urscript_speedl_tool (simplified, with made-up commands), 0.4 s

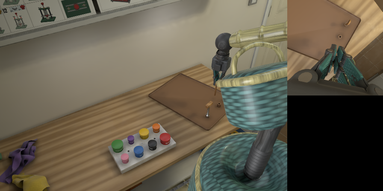R 352 744 1014, 0 100 2, 80 1 -60, 6. Camera 949, -4 63 78, 100 7 0

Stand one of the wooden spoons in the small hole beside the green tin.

speedl(in_tool([-0.166, -0.069, -0.053, 0.00, 0.00, -0.70]), a=5)
rq_move(255)
